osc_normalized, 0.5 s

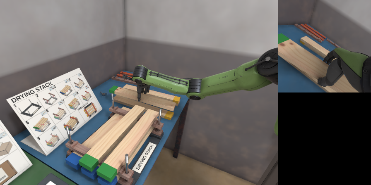R 444 -582 95, 4 -6 -100, -50 -86 3, 52, tips 15 13 125, 23 80 126, 6 80 125, -10 42 57. Base. Camera 593 264 609, -14 -86 -50, -99 14 3

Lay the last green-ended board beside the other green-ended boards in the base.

[0.342, 0.062, 0.358, 0.064, -0.010, 0.511, 0.23, 0.000, 0.000, 0.000, 0.000, 0.000, 0.000, 0.000, 0.000, 0.000, 0.000, 0.000, 0.000, 0.000, 0.000, 0.000]
